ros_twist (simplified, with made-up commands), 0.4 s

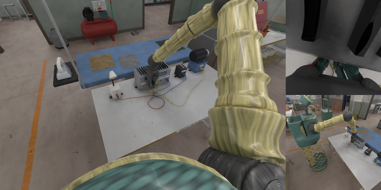R 755 -420 62, 4 0 -100, -2 -100 -1, 11. Base. Head -26 47. Camera 122 -36 738, 61 -30 -73, -44 -90 0

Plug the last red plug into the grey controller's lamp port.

twist: {linear: {x: 0.000, y: -0.002, z: 0.001}, angular: {x: 0.00, y: 0.00, z: -0.01}}
gripper: {position: 0.000}
cmd_vel: {linear: {x: 0.000, y: 0.000}, angular: {z: 0.002}}
head: {pan: 0.00, tilt: 0.00}
